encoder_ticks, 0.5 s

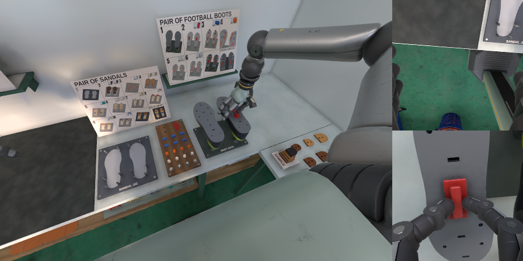R joints 118 58 -128 100 -71 13 40, 518 -388 151, 1 3 -100, 1 100 3, 8, tips 0 -13 144, 23 78 145, 0 13 147, -23 78 145. L joints -15 133 16 109 -70 37 -142, 453 424 333, 0 0 -100, 0 -100 0, 126, tips 0 76 145, 23 -74 147, 0 -74 147, -23 -74 147. Torso joints 760. Base. Head -21 53. Camera 124 -27 660, 56 -22 -80, -36 -93 0
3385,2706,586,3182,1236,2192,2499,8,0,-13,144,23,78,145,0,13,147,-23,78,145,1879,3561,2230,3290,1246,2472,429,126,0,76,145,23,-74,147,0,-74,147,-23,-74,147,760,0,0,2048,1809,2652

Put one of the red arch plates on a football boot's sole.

3378,2703,586,3178,1241,2191,2499,0,0,2,137,23,78,145,0,-13,133,-23,78,145,1877,3562,2230,3289,1247,2472,429,126,0,76,145,23,-74,147,0,-74,147,-23,-74,147,760,0,0,2048,1809,2651
